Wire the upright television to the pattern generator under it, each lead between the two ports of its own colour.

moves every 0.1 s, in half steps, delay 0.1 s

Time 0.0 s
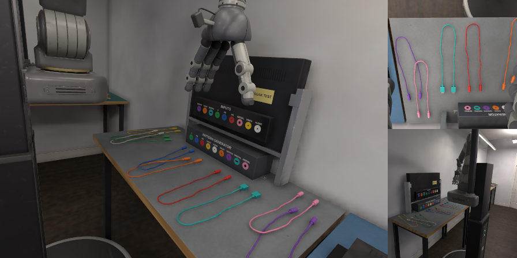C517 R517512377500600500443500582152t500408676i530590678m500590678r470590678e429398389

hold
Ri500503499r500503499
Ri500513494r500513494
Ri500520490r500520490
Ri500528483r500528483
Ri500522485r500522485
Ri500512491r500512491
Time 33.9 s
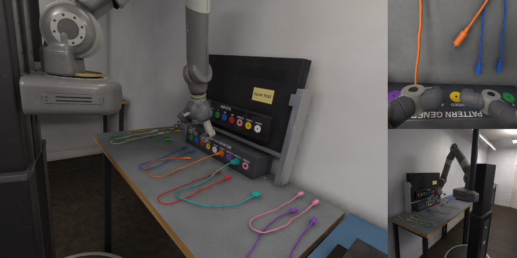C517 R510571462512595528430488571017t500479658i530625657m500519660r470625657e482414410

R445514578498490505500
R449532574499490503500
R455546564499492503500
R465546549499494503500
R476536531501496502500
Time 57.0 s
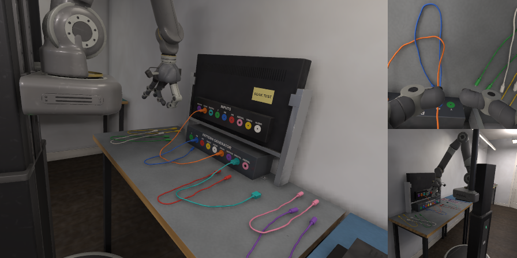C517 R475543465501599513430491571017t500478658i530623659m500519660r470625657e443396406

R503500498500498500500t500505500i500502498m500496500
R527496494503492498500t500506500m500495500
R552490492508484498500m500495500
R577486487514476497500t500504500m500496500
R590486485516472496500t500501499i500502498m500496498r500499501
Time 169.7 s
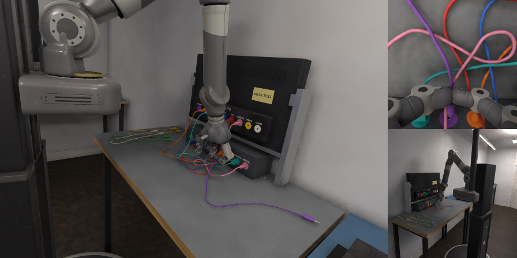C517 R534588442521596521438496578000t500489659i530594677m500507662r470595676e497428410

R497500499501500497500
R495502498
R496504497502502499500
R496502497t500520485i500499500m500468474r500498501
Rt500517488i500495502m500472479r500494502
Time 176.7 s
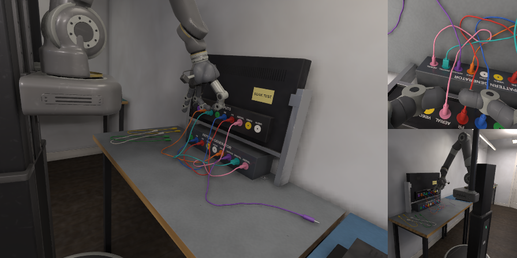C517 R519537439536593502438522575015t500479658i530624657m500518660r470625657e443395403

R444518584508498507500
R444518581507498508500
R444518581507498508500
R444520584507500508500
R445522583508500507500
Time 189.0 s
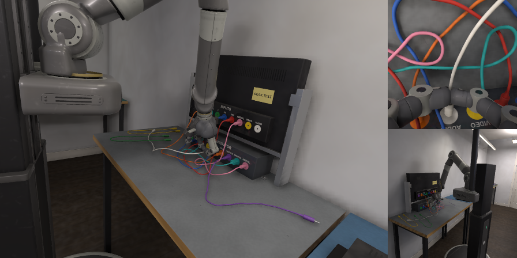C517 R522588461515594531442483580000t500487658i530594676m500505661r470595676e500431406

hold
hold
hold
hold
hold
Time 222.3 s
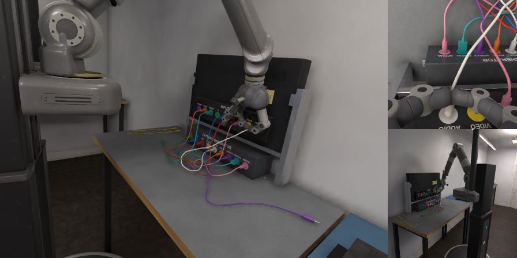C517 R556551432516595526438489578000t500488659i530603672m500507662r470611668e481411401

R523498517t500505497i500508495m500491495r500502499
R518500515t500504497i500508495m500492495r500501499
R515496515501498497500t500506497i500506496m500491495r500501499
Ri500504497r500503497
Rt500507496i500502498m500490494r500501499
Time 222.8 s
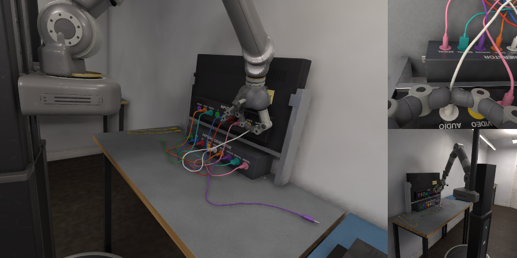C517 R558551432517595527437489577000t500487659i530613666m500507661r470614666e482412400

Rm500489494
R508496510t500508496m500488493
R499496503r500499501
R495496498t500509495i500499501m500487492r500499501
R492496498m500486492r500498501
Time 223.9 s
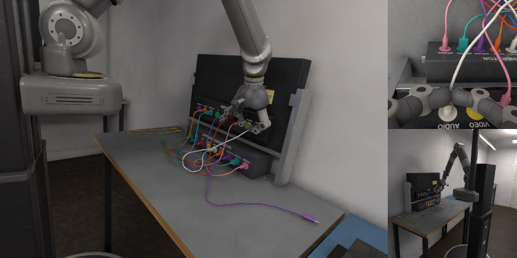C517 R556550432517595527437489577000t500487659i530611667m500507662r470611667e481411399

Rt500501497i500508495m500499496r500508494
Rt500495499i500512491m500508498r500511492
Rt500494499i500510492m500510499r500510492
Rt500494500m500510500r500507494
Rm500505500
hold
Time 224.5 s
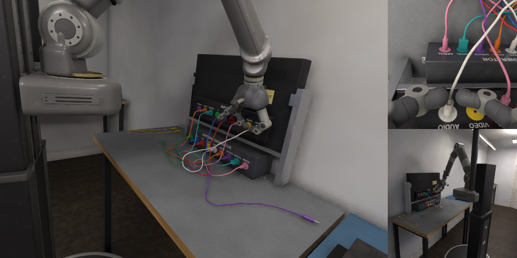C517 R556550431517595527437489577011t500482658i530624658m500517660r470623658e480410399

hold
R500498500
R502496499
R493484492
R480466481t500498500m500502500
R459452475
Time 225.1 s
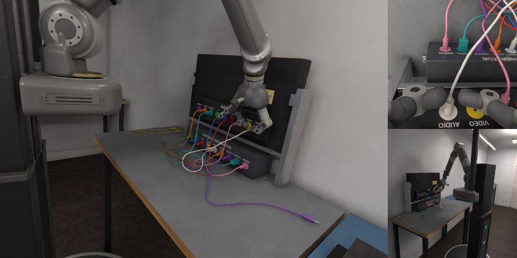C517 R556549431517595527436489577013t500481658i530624657m500517660r470624657e479409398

R437450478e430458493
R422466507499502503500e429464503
R411486542e437474510
R409498559499502503500
R412500565499502503500
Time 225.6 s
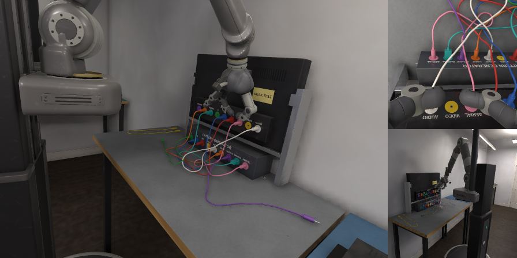C517 R536539433517595527438489577016t500479657i530625657m500519660r470624657e459399398

R413502566499502503500
R416504572
R423506575501502502500
R427508579501502502500
R429510583499502503500
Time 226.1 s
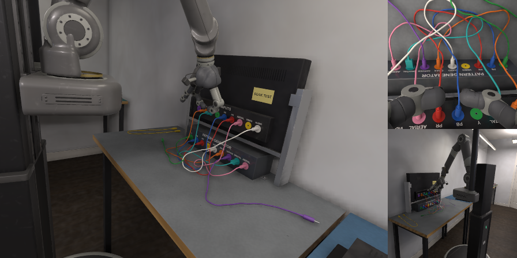C517 R515540450517595526439489579016t500479657i530625657m500519660r470624657e450397401

R433510585499502503500
R435510584
R433510585501502502500
R433510585
R433512585501502502500e472510557
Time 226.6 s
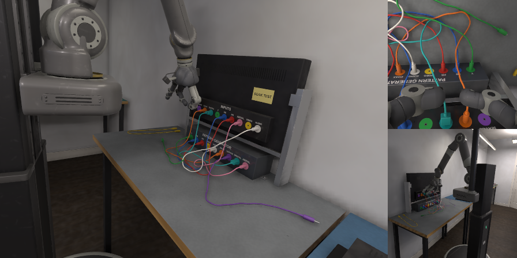C517 R496543474516595525441489580017t500479657i530625657m500519660r470624657e445398412

R437514588501502502500e469514560
R439518588501502502500e471520564
R452528591501502502500
R467538594501502502500
R487552592501502502500
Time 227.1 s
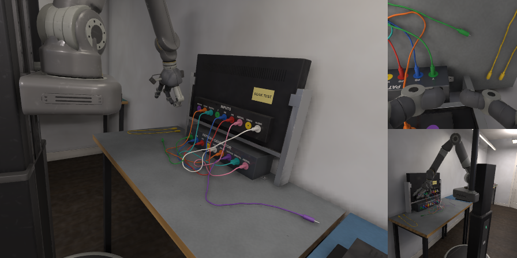C517 R479549501515596525444488582017t500479657i530625657m500519660r470624657e437405435

R499560590501502502500
R506562586
R511564585503502501500
R511564585
R511564585501502502500
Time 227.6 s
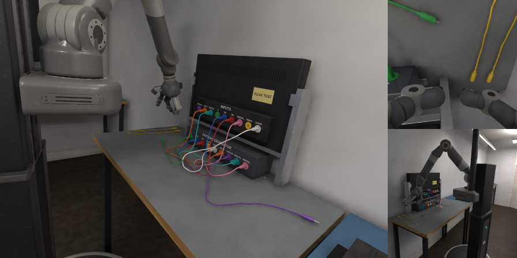C517 R479564523515596524445488583017t500479657i530625657m500519660r470624657e439420453

R512562583
R513560577504502503500
R511548560e508562539
R510532543e501546527
R504516523e502524512
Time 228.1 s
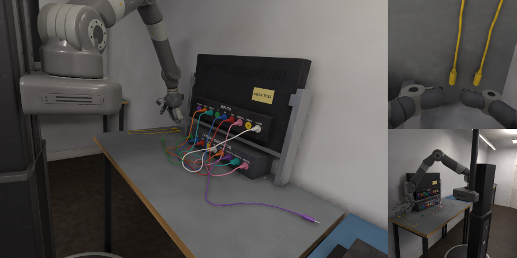C517 R481581545513596524447487584017t500479657i530625657m500519660r470624657e441440469

Re504506503
hold
hold
R493526495
R484552491501502497500
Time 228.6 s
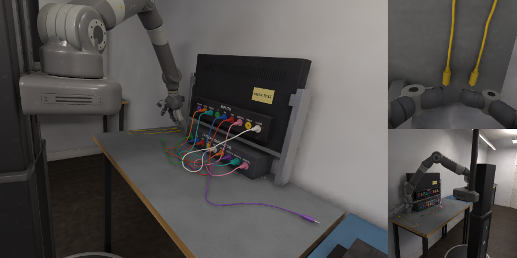C517 R481583548514596525447486584017t500479657i530625657m500519660r470624657e441445472

R484558491
R491548496
R498536497
R501524497
hold
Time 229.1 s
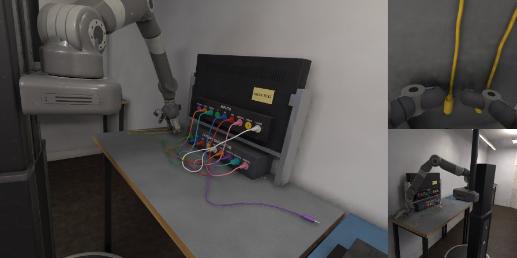C517 R479597546515596525448486584017t500479657i530625657m500519660r470624657e441452475

hold
R500502500t500499501
hold
Rt500505501m500496500
Rt500504501
Rt500504501m500496501
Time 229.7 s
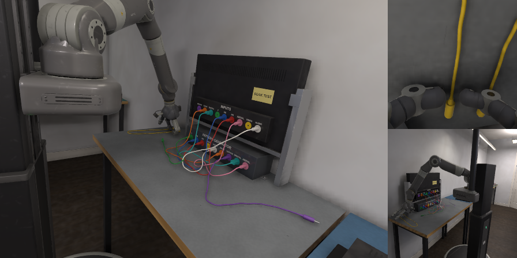C517 R479597546515596525448486584011t500482658i530625657m500517660r470624657e441452475

Rt500504500m500496500
Rm500495500
Rt500503500m500495500
Rt500503500m500495500
Rt500504500m500495500
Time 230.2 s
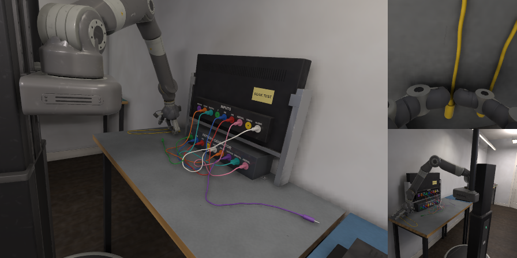C517 R479597546515596525448486584001t500486658i530625657m500510660r470624657e441452475

hold
Rt500504500m500495500
Rt500504500m500494499
Rt500501500m500498499
Rt500508495i500498501m500486491r500497503
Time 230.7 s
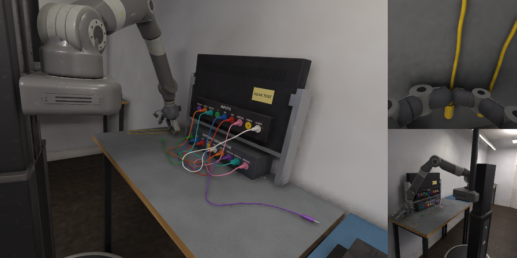C517 R478597546515596525448486584000t500488659i530625657m500508662r470624657e441452475

Rt500516489i500495504m500474481r500494505
Rt500522484i500493506m500466471r500493506
Ri500492506r500492506
R500494500i500492506r500492506
R500484500i500492506r500492506
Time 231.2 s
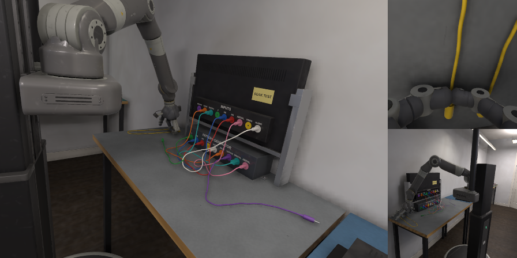C517 R478597546515596525448486584000t500489658i530614665m500507661r470615664e441452475

R500468500t500520486i500492505m500468474r500492505
R500454500t500517488i500492505m500472478r500492505
R502448499t500514491i500492505m500476483r500492505
R502452499t500511493i500492505m500481487r500492505
R500468500i500492505m500482488r500492504
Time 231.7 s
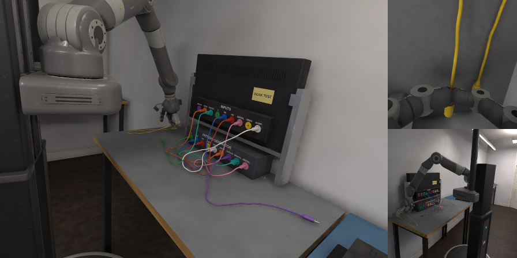C517 R479586546515596525448486584000t500489658i530604672m500507661r470604672e440445472

R500486500i500494503r500492504
Ri500497501r500494503
Rr500496502
Ri500499500
R492490493i500498501
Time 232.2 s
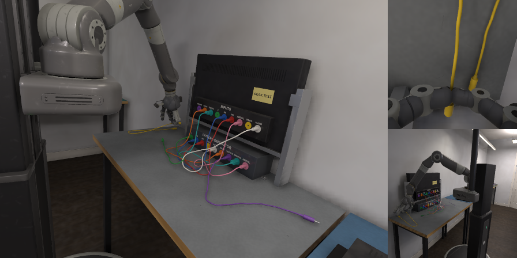C517 R479583546515596525448486584000t500488659i530597675m500507661r470595676e439442471

R478474480i500497501
R463456466
R451442452i500499500
R444434444t500512492m500480486
R440432442t500514490m500477483
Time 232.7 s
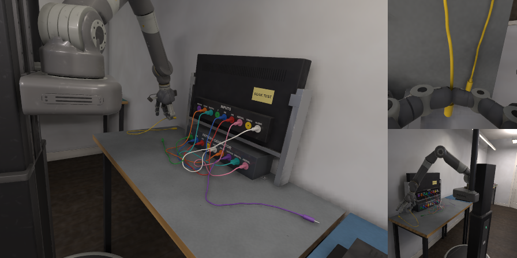C517 R468571536515596525448486584000t500488658i530594676m500507661r470594677e431428462

R440432442t500516489m500474480
R444432440t500518487m500471477
R452432433498498501500t500520485m500468474
R463436425t500522483m500466470
R483446416500498500500e480446418
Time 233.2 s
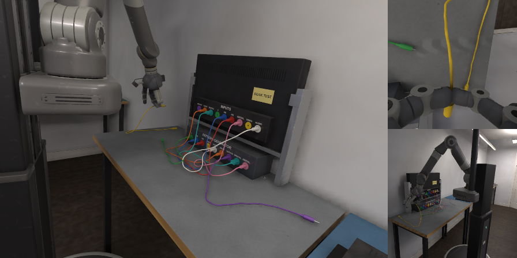C517 R454554520514595526447485583000t500489658i530594676m500507661r470594677e422412447

R506456408m500466471e498452419
R529470404499496498500t500522484
R551484406500494500500
R558494415500496500500
R554498429500496500500
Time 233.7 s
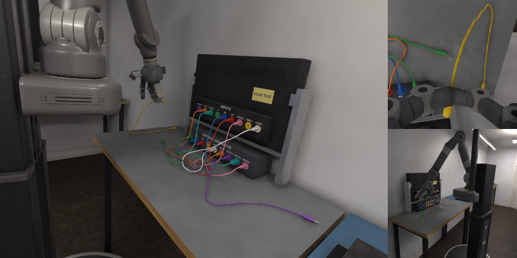C517 R461545495514595528444484581000t500489658i530594676m500507661r470594677e425400424

R549500436499496498500t500521485m500467473
R546500443499498498500t500522484m500465471
R541500450502498499500
R540498453m500466471
R541498454500498500500
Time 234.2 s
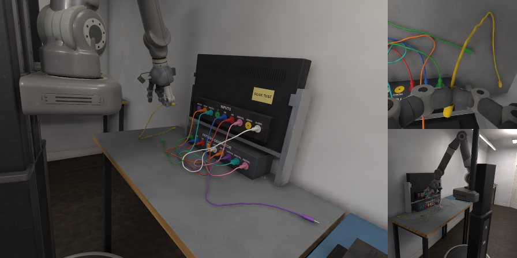C517 R474544477514594530441484579000t500489659i530594676m500507662r470594677e437396411

R544498460t500521485i500499501m500467473r500499500
R548498462500498500500t500522483i500499500m500465470
R548498462500496500500
R552494458t500519486i500498501m500469475r500498501e513498479
R559488449502498499500r500499500e509498475
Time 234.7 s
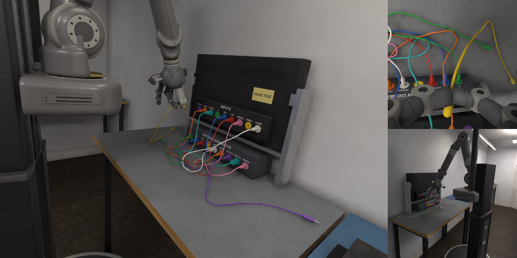C517 R486544467513594530439484577000t500489659i530593677m500507662r470593677e442395406

R563488445502496499500t500521484i500501500m500466472r500501500e513498474
R578496447502496499500t500520486i500501500m500469475r500501500
R584512458502496499500t500521484m500466472
R565550478t500522483m500465470
R538582495499498498500t500521484m500467472
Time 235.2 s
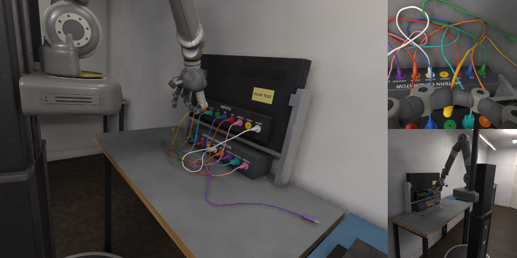C517 R506544454512594533436482575000t500489659i530594677m500507662r470594677e450396401

R520588503m500466472
R507580505t500522483m500465470r500501499
R501574506i500500499
R498576508
R495580512i500501499e607586462
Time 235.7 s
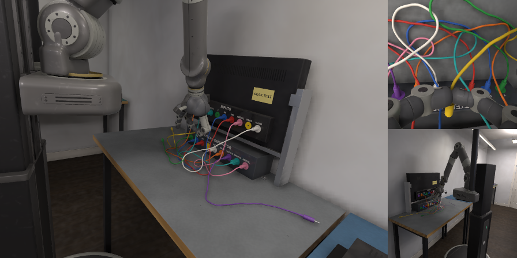C517 R509567455512594532436483575000t500489659i530593677m500507662r470594676e481410397

R496578518e588586486
R501574527
R500558530
R498536533
R496516525
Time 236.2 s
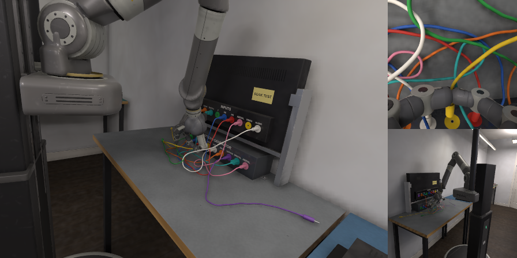C517 R509587463513594532436483575000t500489659i530594676m500507662r470594676e504434396

R496506509t500519486i500498501m500469475r500497501
Rt500516489i500493503m500474480r500493503
Rt500513491i500493503m500478485r500493503
Rt500511493i500497501m500481487r500498501
Ri500502499r500502499
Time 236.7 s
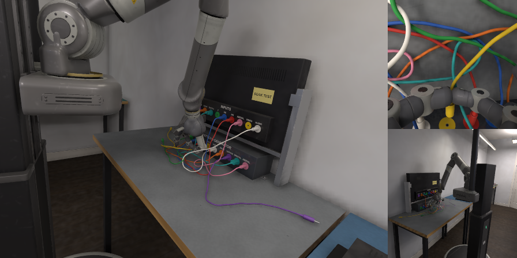C517 R509588464513594532436483575000t500489659i530588679m500507662r470589678e505435397

R500500500t500512492i500504498r500504499
Ri500504498r500504499
Ri500503499
Ri500502499r500501499
Ri500502500
R505498504503506505500
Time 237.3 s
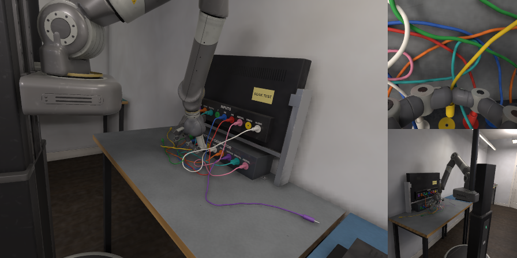C517 R509588464513594532436483575000t500489659i530593676m500507662r470594677e505435397

R513496511509512511500
R522496515508510510500
R525498516503504505500
R520502519
R513504516
